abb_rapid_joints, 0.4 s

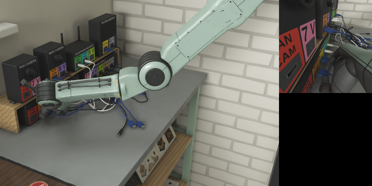R joints -26 38 44 -49 -81 138, 755 136 21, 52 -5 -85, -6 -100 2, 6, tips 20 38 129, 24 72 132, 8 54 76, -14 52 67. Torso joints 693. Base. Camera -47 1004 707, 39 -80 -46, -90 -45 2
MoveAbsJ [-26.3,37.5,44.3,-48.7,-81.3,137.9], vmax, fine, tool0;
g_MoveTo 5.9;
Set_thumb [20.3,38.1,128.6];
Set_index [23.7,72.1,132.3];
Set_middle [8.2,54.1,75.9];
Set_ring [-13.5,51.5,67.3];
Set_torso [693.4];
Set_base [0.0,0.0,0.0];

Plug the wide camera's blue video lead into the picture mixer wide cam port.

MoveAbsJ [-26.4,40.4,38.6,-48.9,-80.9,141.3], vmax, fine, tool0;
g_MoveTo 0.0;
Set_thumb [26.0,67.7,111.6];
Set_index [30.8,43.0,111.9];
Set_middle [8.3,54.1,76.0];
Set_ring [-13.6,51.5,67.4];
